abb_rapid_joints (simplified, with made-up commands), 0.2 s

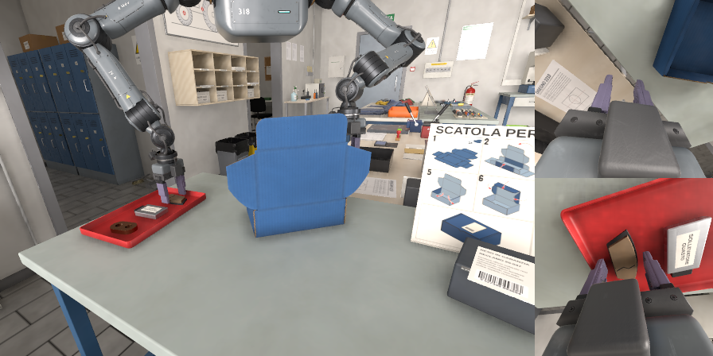R joints 13 67 -80 101 -27 -33 50, 177 -369 26, 0 1 -100, 78 -63 0, 66. L joints 27 48 -67 113 -71 -49 136, 300 210 142, 9 -1 -100, -1 -100 1, 40. Torso joints 644. Base. Camera 1039 -203 377, -92 18 -35, 20 98 -4
T_ROB_R: MoveAbsJ [12.8,66.7,-79.7,101.3,-26.6,-32.5,49.8], v10, fine, tool0;
T_ROB_R: g_MoveTo 65.8;
T_ROB_L: MoveAbsJ [27.0,48.4,-66.7,113.1,-70.7,-49.0,135.7], v10, fine, tool0;
T_ROB_L: g_MoveTo 40.2;
Set_torso [644.5];
Set_base [0.0,0.0,0.0];

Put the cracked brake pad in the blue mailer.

T_ROB_R: MoveAbsJ [12.4,65.7,-79.9,99.6,-25.7,-32.2,49.0], v50, fine, tool0;
T_ROB_L: MoveAbsJ [27.0,48.4,-66.7,113.0,-70.6,-49.0,135.6], v10, fine, tool0;
Set_base [0.2,0.0,0.0];
